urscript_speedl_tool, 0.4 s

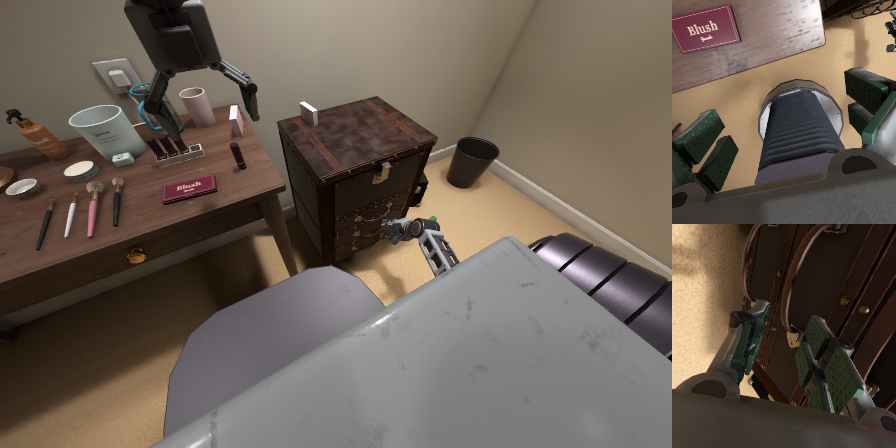R 240 803 593, -30 77 57, -36 -64 68, 40. L -201 194 364, 0 100 0, 88 0 48, 112. Camera 1151, 0 79 61, 100 0 0

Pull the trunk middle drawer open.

speedl(in_tool([0.095, -0.013, 0.103, 0.08, 0.00, 0.01]), a=5) # right
rq_move(164) # right
speedl(in_tool([0.000, 0.000, 0.000, 0.00, 0.00, 0.00]), a=5) # left
rq_move(0) # left
